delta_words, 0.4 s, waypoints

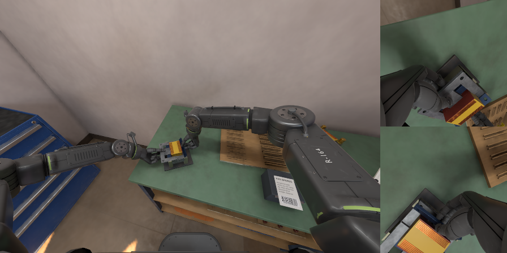R -30 532 377, -68 71 -17, 69 70 18, 6, tips 12 31 104, 20 49 105, 5 50 105, -8 36 47, -19 35 43. L -133 547 350, 96 8 25, 8 -100 -1, 6, tips 13 -31 105, 22 -49 106, 4 -49 106, -9 -36 47, -18 -35 42. Base. Head 0 46. Camera 1465, 0 72 69, 100 0 0

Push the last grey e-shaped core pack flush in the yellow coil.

R right 5 up 2 away 1 tipnear 1 tipleft 2 open 5t500498500i500502500m500502500r500500500l500500500 L left 1 up 1 tipnear 4 tipleft 9 open 8t500504499i499496499m501496499r500502504l500502504 B500500500 E501500
